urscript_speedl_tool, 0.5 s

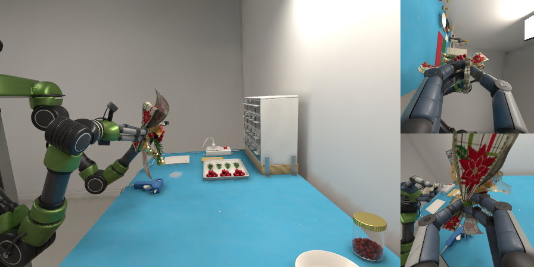R -197 106 711, 73 21 65, 61 23 -76, 3, tips 0 -15 144, 12 12 147, -12 -3 144. L -181 102 894, 43 -2 -90, 3 -100 3, 1, tips 0 9 144, 12 -8 146, -12 -8 145. Camera 364, -1 17 99, 100 6 0

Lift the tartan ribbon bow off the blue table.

speedl(in_tool([0.000, 0.000, 0.000, 0.00, 0.00, 0.00]), a=5) # right
rq_move(255) # right
set_thumb([0.000, 0.000, 0.000]) # right
set_index([0.000, 0.000, 0.000]) # right
set_middle([0.000, 0.000, 0.000]) # right
speedl(in_tool([0.000, 0.000, 0.000, 0.00, 0.00, 0.00]), a=5) # left
rq_move(254) # left
set_thumb([0.000, 0.000, 0.000]) # left
set_index([0.000, 0.000, 0.000]) # left
set_middle([0.000, 0.000, 0.000]) # left
